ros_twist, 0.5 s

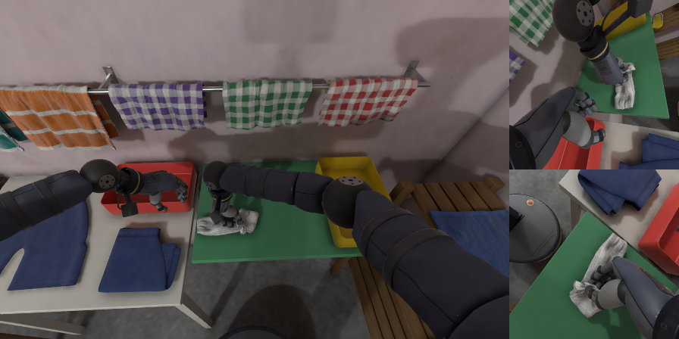R 475 51 856, 1 -63 -78, -1 78 -63, 1, tips 16 42 122, 22 58 125, 5 58 124, -13 54 121, -27 55 109. L 488 240 943, 0 0 -100, -61 79 0, 38, tips 15 -21 124, 21 -74 125, 4 -73 125, -13 -74 121, -28 -75 109. Base. Head 0 50. Camera 127 1 1529, 64 0 -77, 0 -100 0

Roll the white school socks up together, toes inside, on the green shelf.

right_twist: {linear: {x: -0.001, y: 0.006, z: -0.005}, angular: {x: 0.35, y: -0.01, z: 0.00}}
right_gripper: {position: 0.001}
right_thumb: {thumb_x: -0.003, thumb_y: -0.034, thumb_z: 0.011}
right_index: {index_x: -0.001, index_y: 0.020, index_z: 0.006}
right_middle: {middle_x: 0.000, middle_y: 0.011, middle_z: 0.003}
right_ring: {ring_x: 0.000, ring_y: 0.011, ring_z: 0.001}
right_little: {little_x: 0.000, little_y: 0.011, little_z: 0.000}
left_twist: {linear: {x: 0.000, y: 0.000, z: 0.000}, angular: {x: 0.00, y: 0.00, z: 0.00}}
left_gripper: {position: 0.038}
left_thumb: {thumb_x: 0.000, thumb_y: 0.000, thumb_z: 0.000}
left_index: {index_x: 0.000, index_y: 0.000, index_z: 0.000}
left_middle: {middle_x: 0.000, middle_y: 0.000, middle_z: 0.000}
left_ring: {ring_x: 0.000, ring_y: 0.000, ring_z: 0.000}
left_little: {little_x: 0.000, little_y: 0.000, little_z: 0.000}
cmd_vel: {linear: {x: 0.000, y: 0.000}, angular: {z: 0.000}}
head: {pan: 0.00, tilt: 0.00}
